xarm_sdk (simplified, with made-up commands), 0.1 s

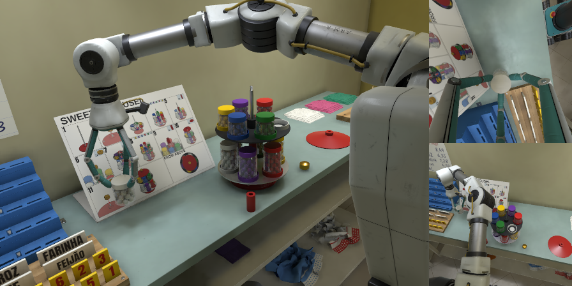R 610 168 136, 0 0 -100, -67 74 0, 43, tips 0 -26 199, 24 14 199, -25 15 199. Base. Camera -68 427 527, 70 -58 -41, -66 -75 -6
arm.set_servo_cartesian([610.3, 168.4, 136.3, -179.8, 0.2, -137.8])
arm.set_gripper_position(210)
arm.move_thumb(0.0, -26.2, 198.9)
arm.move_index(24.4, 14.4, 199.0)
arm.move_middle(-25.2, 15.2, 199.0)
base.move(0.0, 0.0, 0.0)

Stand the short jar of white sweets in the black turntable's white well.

arm.set_servo_cartesian([576.2, 114.1, 171.8, -179.7, -0.2, -137.8])
arm.set_gripper_position(138)
arm.move_thumb(0.0, -10.8, 194.7)
arm.move_index(5.1, 2.8, 193.0)
arm.move_middle(-4.5, 2.5, 192.8)
base.move(0.0, 0.2, 0.0)
